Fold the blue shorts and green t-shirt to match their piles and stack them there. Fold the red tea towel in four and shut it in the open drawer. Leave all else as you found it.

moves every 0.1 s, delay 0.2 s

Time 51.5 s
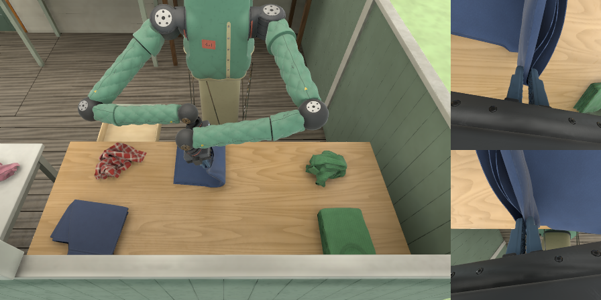C555 R474782456536593500407536499004e333750492 L475782421536593501593464501010e574703433

R465511501500500492500 L465510500499500493500e440489495
R466513501500500492500 L466512500500500493500e443500499
R467514501500500493500 L467514501500501493500e440499501
R469517501500500493500e478481533 L469518501499501493500e440496504
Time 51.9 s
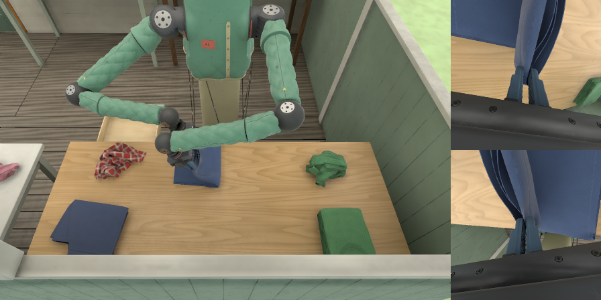C555 R457787456546589500411546499004e317741511 L458787421546589501589454501010e551701431

R470521501500500493500 L470520500499500493500e441506507
R471522501500500493500 L471521500500500493500e445517510
R472525502500500493500 L473525501500500493500e448526513
R474525502500500492500 L474525501499500493500e449526516
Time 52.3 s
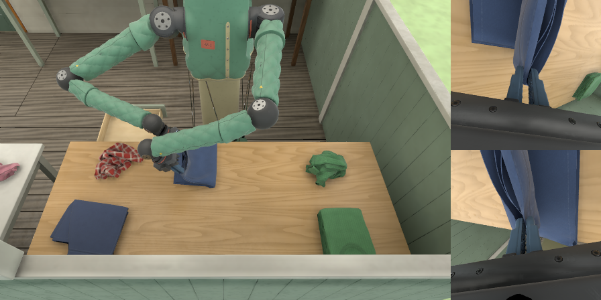C555 R444796455555583500417555499004e308734525 L445795420556583501583444501010e528702433

R476525501500500492500 L476525501499501493500e450525518
R481523502500500494500 L481521501499501494500
R487517502500500496500 L487515501500500496500
R495507501 L495506500500500498500
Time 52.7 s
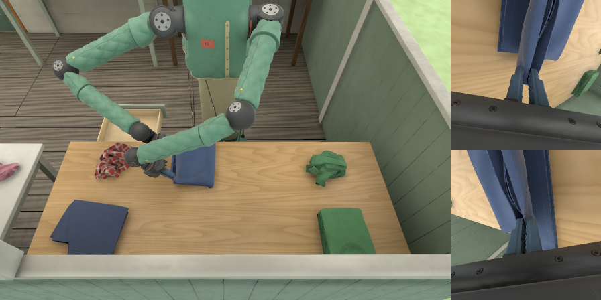C555 R432807455564576500424564499004e304729534 L433807421565576501576435501010e510711439

R500502501500500499500
hold
hold
hold
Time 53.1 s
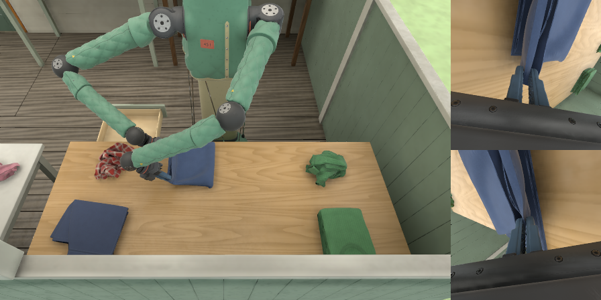C555 R430810455567574500426567499004e304729535 L431810420567574501574433501010e507713440

R499501502 L498502501
R498505502501500499500 L497506501
R496509501501500498500 L496509501499500499500
R495512501500499497500 L495511500499500498500
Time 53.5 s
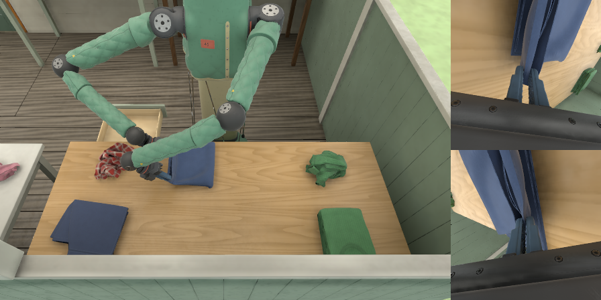C555 R429811455567574500426567499004e304730536 L430811420567574501574433501010e505714441

R494514501500500497500 L493513500
R494513501500500497500 L493513501500501499500
R495510501500500497500 L495509500500501499500
R498507501 L497507500
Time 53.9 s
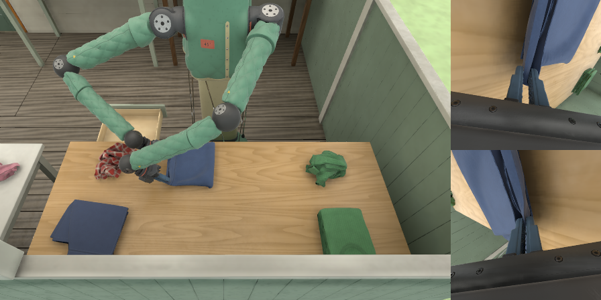C555 R427817455570571501429570500004e304731537 L427817420569573501573431501010e500719444

R499503501 L499503501
hold
hold
hold
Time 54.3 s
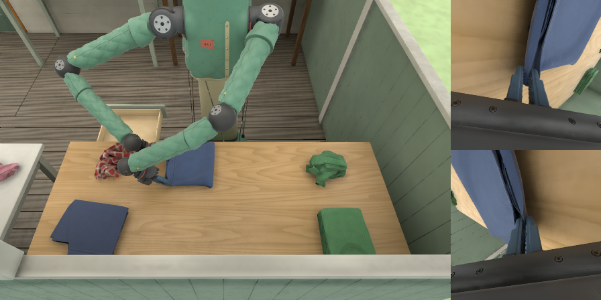C555 R425820455572570501430572500004e304732538 L426820420569572501572431501010e498721446

R501498501500500500510 L501498501500500500504
R501498501500500500503
R501499501500500500511 L501499500500500500510
R501498502 L501499501499500500505
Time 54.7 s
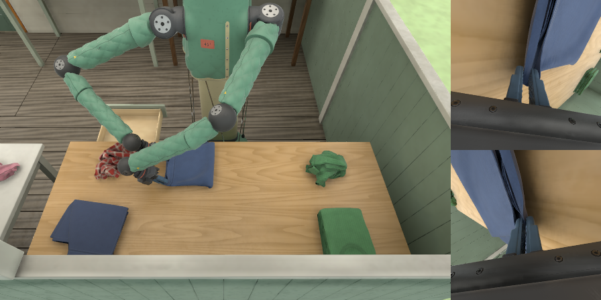C555 R425820455572570501430572500010e304732538 L426819420569572501572431501011e498721446

R501498501 L501498501
L501497501500500500500
L501498501
R501498501
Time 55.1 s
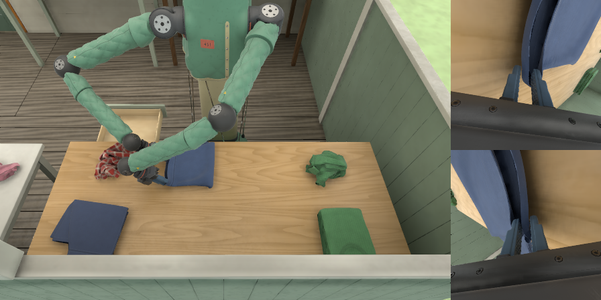C555 R425820455572569501431572500015e304732538 L426819420569572501572431501016e498721446

hold
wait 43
R501499501500500500507 L501498501500500500507
R500498501500500501500 L500498501500500502500e492501504
R498497501499500503504 L498497502500500503508
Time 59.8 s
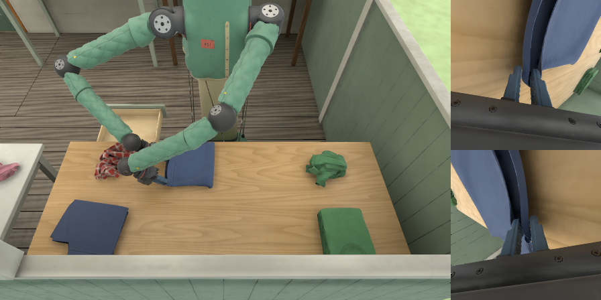C555 R425820455572569501431572500020e304732538 L426819420569572501572431501016e498721446

R494494501499500504500 L495494501500500506500
R491491501500500505500 L491491502500500508500
R488487501500500506500 L490487501500500510500
R488485501500500507500 L489485502500500510500
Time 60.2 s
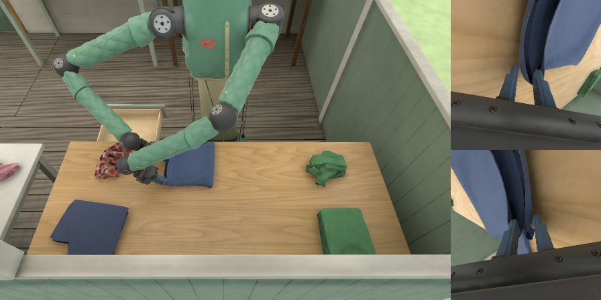C555 R422818455568573500427568499024e303729538 L423818420564577501577436501024e500718444

R491483501500500508500 L493483500500500510500
R496482501500500510503 L495482501500500510503
R501480501501499513500 L500479501500500512500
R505478501500500515500 L504477501500500512500e524489490
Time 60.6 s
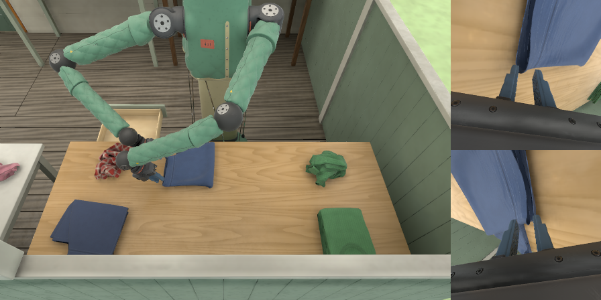C555 R418811455559581500419559499024e302723538 L419811420551586501586449501024e507714441

R507478501500500513500 L506478500500500510500e521490492
R506483501500500509500 L505484502500500507500e512493495
R504490501500500505500 L503490502e504500499
L502495501500500501500e498504501
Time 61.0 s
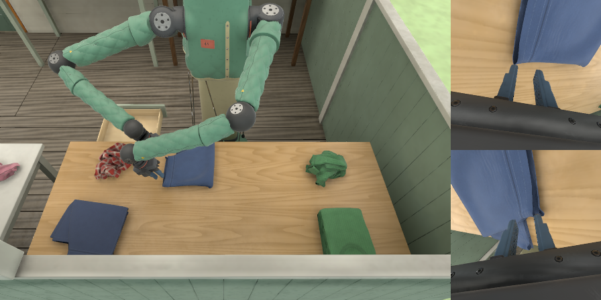C555 R420803455544590500410544499027e303724534 L421803420538592500592462501027e518708436

hold
hold
hold
hold
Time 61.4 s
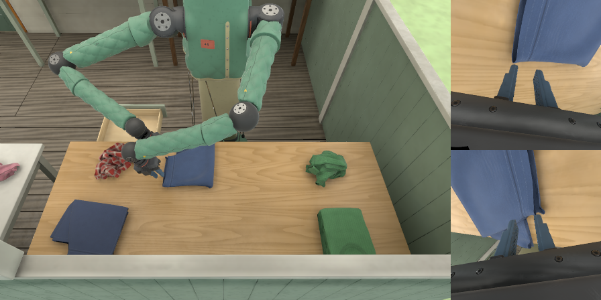C555 R420803455542591500409542499027e303724534 L421803420538593500593462501027e519708436

R503498501
R504498501 L502498501
hold
L502499502
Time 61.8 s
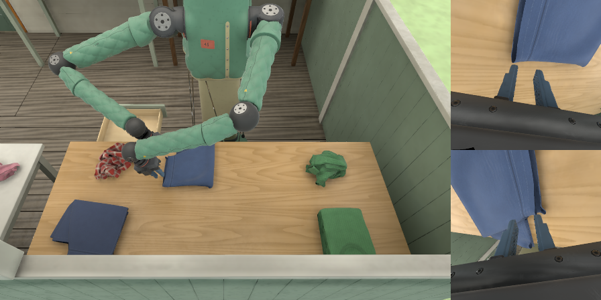C555 R421803455542591500409542499027e303724533 L421802420537593500593463501027e519708436

hold
hold
R510498505500500503500 L510497501500500502503
R520497509500500505507 L520496501500500505507
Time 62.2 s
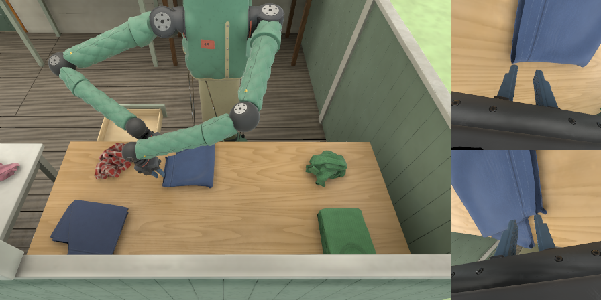C555 R421803455542591500409542499027e303725533 L421803420538593500593462501027e520708436

R532496512500500508500 L532496500500499509500
R539496515500500511510 L539496501500500511506e551500492
R543497517500500512500e525533462 L544496502500500511500e557500494
R542497517500500511505 L542497503500500511505e554501497
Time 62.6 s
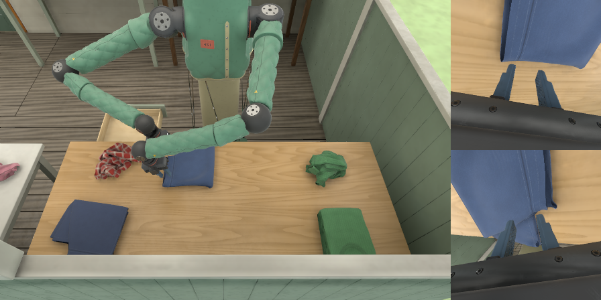C555 R433802460532595500405532499040e309734524 L433802420527596500596473501040e538707432

R541498517500500511500 L541498502500500511500e555504500
R540499516500500511503 L539499502500500511503
R541501516500500512500 L540501503500500511500
R542503516500499513503 L541503503500500511504
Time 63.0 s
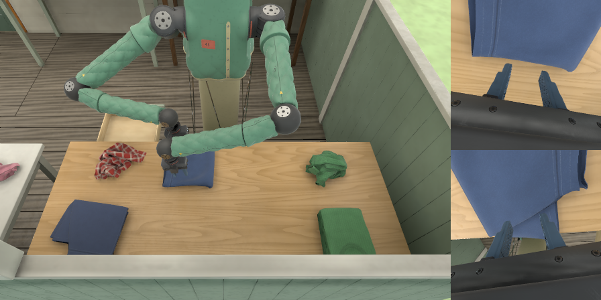C555 R450801466516599500401516499048e323749508 L450801421511599500599489501048e564707432

R542507516500499513500 L541506503501500510500
R541509515500500512504 L540509503501500510503
R541512515500500512500e556519457 L540512503500500510500e552513517
R538513514500500512500e553500448 L538514503500500510500e548512519
